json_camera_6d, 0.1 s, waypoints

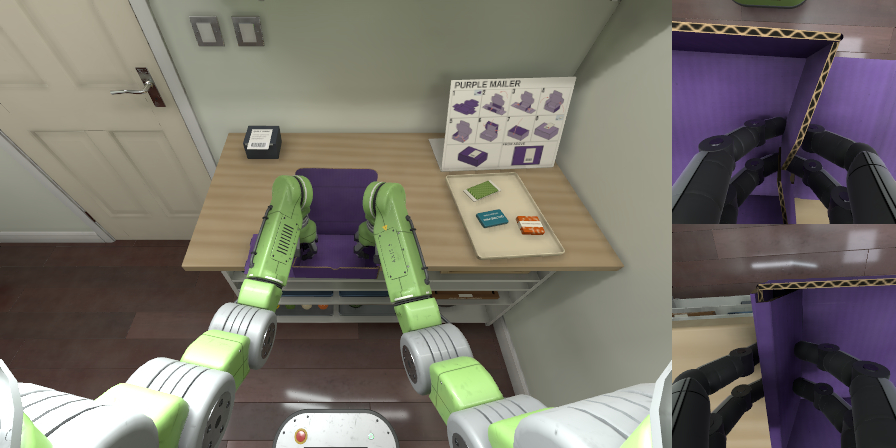R 103 75 848, 0 49 87, -100 -3 2, 20, tips 18 -20 145, 18 16 144, -18 15 144, -18 -19 145. L -98 81 870, 0 59 80, -100 1 -1, 0, tips 17 9 145, 18 -5 145, -18 -7 146, -18 7 145. Base. Head 0 53. Camera 759, 0 -60 -80
{"right": {"position": [0.103, 0.075, 0.848], "rotation": [-0.033, 0.873, -0.487, -0.999, -0.027, 0.019], "gripper": 0.020, "thumb": [0.018, -0.020, 0.145], "index": [0.018, 0.016, 0.144], "middle": [-0.018, 0.015, 0.144], "ring": [-0.018, -0.019, 0.145]}, "left": {"position": [-0.098, 0.081, 0.870], "rotation": [0.013, 0.805, -0.593, -1.000, 0.011, -0.007], "gripper": 0.000, "thumb": [0.017, 0.009, 0.145], "index": [0.018, -0.005, 0.145], "middle": [-0.018, -0.007, 0.146], "ring": [-0.018, 0.007, 0.145]}, "base": [0.000, 0.000, 0.000], "head": [0.001, 0.923]}

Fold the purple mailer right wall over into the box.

{"right": {"position": [0.109, 0.074, 0.848], "rotation": [-0.031, 0.874, -0.484, -1.000, -0.026, 0.018], "gripper": 0.005, "thumb": [0.018, -0.014, 0.143], "index": [0.018, 0.013, 0.144], "middle": [-0.018, 0.009, 0.142], "ring": [-0.018, -0.008, 0.142]}, "left": {"position": [-0.099, 0.089, 0.878], "rotation": [0.015, 0.798, -0.603, -1.000, 0.012, -0.008], "gripper": 0.000, "thumb": [0.019, -0.003, 0.140], "index": [0.018, 0.012, 0.136], "middle": [-0.018, 0.012, 0.137], "ring": [-0.018, -0.012, 0.136]}, "base": [0.000, 0.000, 0.000], "head": [-0.003, 0.923]}
